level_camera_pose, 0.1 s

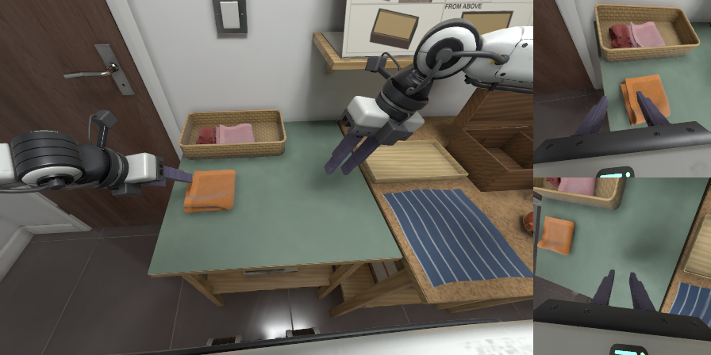R 167 343 317, -26 96 7, 95 25 17, 35. L -240 405 331, 20 82 53, 97 -23 -1, 68. Base. Head -5 50. Camera 1274, 0 77 64, 100 0 0
R542586329474596507595525517035 L440601333520582553597477499068 B500500500 E500500

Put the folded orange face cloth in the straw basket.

R542586329474596506595525517035 L447607334511580558599486501070
